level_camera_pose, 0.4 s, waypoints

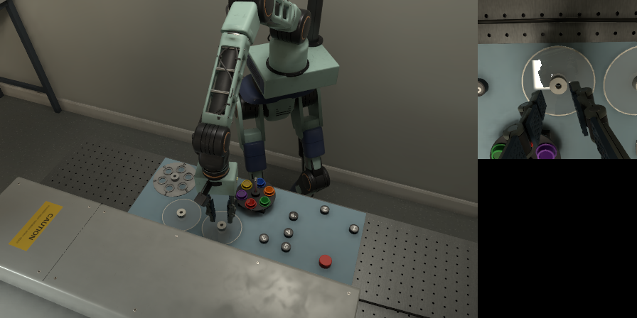R -69 880 620, 1 100 1, -99 1 12, 35. Camera 941, -2 73 68, 100 2 0
R483720405501600501401501512035

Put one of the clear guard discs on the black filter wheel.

R482729405501600499401501510035
